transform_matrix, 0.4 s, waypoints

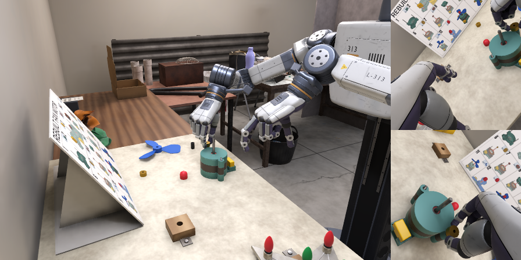R 588 -154 85, 3 -1 -100, 87 50 2, 7, tips 15 30 125, 16 61 125, 6 43 72, -10 40 63, -21 39 57. L 528 73 162, 0 0 -100, -94 34 0, 96, tips 15 11 123, 24 -104 125, 6 -104 125, -10 -40 66, -21 -39 60. Base. Camera 942 578 462, -36 -85 -38, -92 40 -2
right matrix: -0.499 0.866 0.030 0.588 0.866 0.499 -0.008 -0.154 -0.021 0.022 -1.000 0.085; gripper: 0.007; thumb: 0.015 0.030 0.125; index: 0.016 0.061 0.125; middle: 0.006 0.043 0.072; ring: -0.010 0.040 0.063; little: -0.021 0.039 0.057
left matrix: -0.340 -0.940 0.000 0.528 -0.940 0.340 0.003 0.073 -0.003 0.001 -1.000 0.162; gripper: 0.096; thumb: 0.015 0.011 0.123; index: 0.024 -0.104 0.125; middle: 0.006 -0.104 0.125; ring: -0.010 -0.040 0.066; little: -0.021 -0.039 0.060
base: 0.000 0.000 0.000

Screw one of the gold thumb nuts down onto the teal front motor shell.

right matrix: 0.301 0.953 0.029 0.589 0.954 -0.301 -0.010 -0.154 0.000 0.030 -1.000 0.084; gripper: 0.000; thumb: 0.016 0.041 0.120; index: 0.017 0.050 0.121; middle: 0.007 0.043 0.067; ring: -0.010 0.040 0.059; little: -0.021 0.039 0.054
left index: 0.024 -0.105 0.125
